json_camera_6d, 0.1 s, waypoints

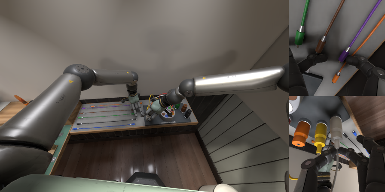R 31 99 648, -48 42 77, -44 65 -62, 1, tips 0 -9 144, 23 51 150, 0 10 145, -23 55 151. L -86 87 830, 0 69 73, -45 -65 61, 36, tips 0 27 129, 23 -101 131, 0 -26 130, -23 -102 129. Base. Camera 1512, 0 -69 -72
{"right": {"position": [0.031, 0.099, 0.648], "rotation": [0.757, 0.639, 0.132, -0.437, 0.647, -0.625], "gripper": 0.001, "thumb": [0.000, -0.009, 0.144], "index": [0.023, 0.051, 0.150], "middle": [0.000, 0.010, 0.145], "ring": [-0.023, 0.055, 0.151]}, "left": {"position": [-0.086, 0.087, 0.830], "rotation": [-0.894, 0.323, -0.311, -0.449, -0.650, 0.613], "gripper": 0.036, "thumb": [0.000, 0.027, 0.129], "index": [0.023, -0.101, 0.131], "middle": [0.000, -0.026, 0.130], "ring": [-0.023, -0.102, 0.129]}, "base": [0.000, 0.000, 0.000]}

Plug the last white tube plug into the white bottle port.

{"right": {"position": [0.032, 0.102, 0.651], "rotation": [0.759, 0.640, 0.120, -0.442, 0.642, -0.626], "gripper": 0.000, "thumb": [0.000, 0.002, 0.139], "index": [0.023, 0.048, 0.149], "middle": [0.000, -0.011, 0.136], "ring": [-0.023, 0.051, 0.151]}, "left": {"position": [-0.086, 0.088, 0.831], "rotation": [-0.890, 0.330, -0.316, -0.456, -0.642, 0.616], "gripper": 0.037, "thumb": [0.000, 0.029, 0.131], "index": [0.023, -0.104, 0.128], "middle": [0.000, -0.027, 0.129], "ring": [-0.023, -0.102, 0.130]}, "base": [0.000, 0.001, 0.000]}
